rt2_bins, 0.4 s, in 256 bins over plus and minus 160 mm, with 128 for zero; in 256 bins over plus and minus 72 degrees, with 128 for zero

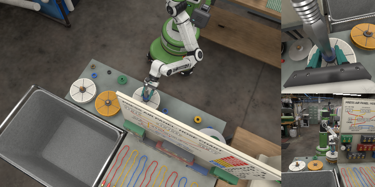R 906 54 194, 79 -2 -61, -2 -100 0, 44. Base. Camera 1382 263 1548, -33 -17 -93, -44 90 -1

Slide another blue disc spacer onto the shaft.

0 128 128 106 128 128 128 161 128 128 128
